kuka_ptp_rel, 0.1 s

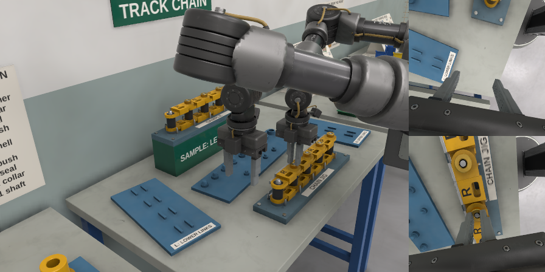R joints 99 -8 -108 104 -70 4 113, 398 36 125, 1 0 -100, -100 3 -1, 14. L joints 118 47 -119 132 -72 8 80, 406 309 204, 0 0 -100, -100 3 0, 64. Torso joints 806. Base. Camera -21 951 667, 58 -70 -42, -78 -63 -4

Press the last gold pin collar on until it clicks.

R: PTP_REL {A1 0.91, A2 0.73, A3 0.86, A4 1.61, A5 -0.50, A6 0.43, A7 0.88}
R: GRIP(13.7)
L: PTP_REL {A1 0.16, A2 0.04, A3 0.08, A4 0.52, A5 -0.03, A6 -0.07, A7 0.47}
